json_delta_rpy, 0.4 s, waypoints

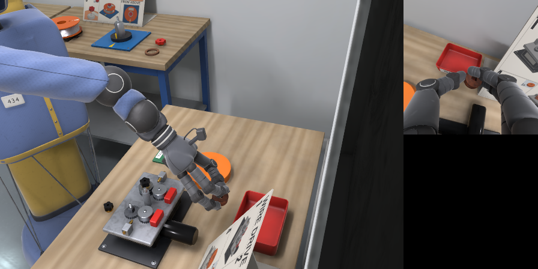R 945 227 144, 59 37 -72, 67 -72 18, 16, tips 0 -21 175, 15 2 171, -15 32 179. Base. Camera 1440 -158 809, -65 45 -61, 61 79 -6

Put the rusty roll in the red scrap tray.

{"arm": {"position": {"x": 58.0, "y": 71.7, "z": -33.9}, "rotation": {"roll": -1.9, "pitch": 2.4, "yaw": -0.2}, "grip": 0.02, "thumb": {"thumb_x": 0.0, "thumb_y": 12.9, "thumb_z": -3.8}, "index": {"index_x": 0.0, "index_y": 4.7, "index_z": 2.5}, "middle": {"middle_x": 0.0, "middle_y": -24.9, "middle_z": -6.9}}, "base": {"forward": 0.1, "left": 0.0, "turn_left": 0.0}}
